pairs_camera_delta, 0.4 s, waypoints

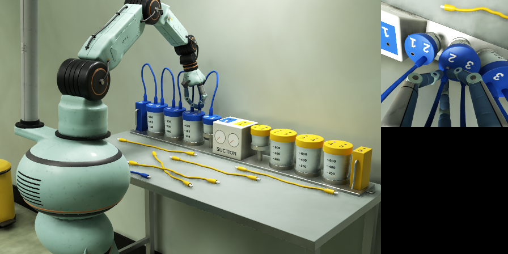R 38 -91 2189, 23 93 27, -59 -9 80, 8, tips 0 -10 145, 11 6 145, -11 7 145. Base. Camera 676, 0 -96 -27

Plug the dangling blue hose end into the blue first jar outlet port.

position x=-1 y=+4 z=+0 rotation rx=+0.2 ry=+0.0 rz=+0.0 grip=+36 thumb thumb_x=+0 thumb_y=+33 thumb_z=-26 index index_x=-41 index_y=-22 index_z=-44 middle middle_x=+40 middle_y=-24 middle_z=-44 | base forward=+0 left=+0 turn_left=+0.0
